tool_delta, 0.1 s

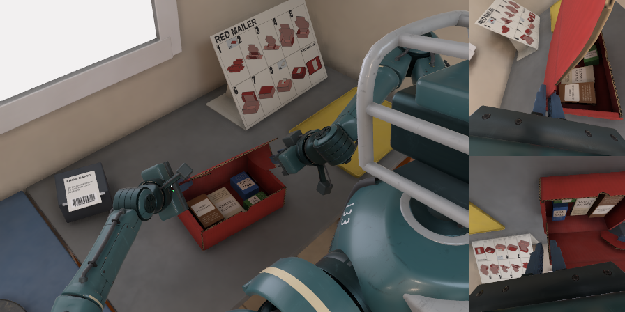R 99 674 699, -41 70 59, -75 11 -65, 15. L -118 700 644, 34 54 77, 40 66 -64, 5. Base. Camera 836, -1 69 72, 100 1 0

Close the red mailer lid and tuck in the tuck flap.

R499493499498501481500 L500500501500500500495 B500500500
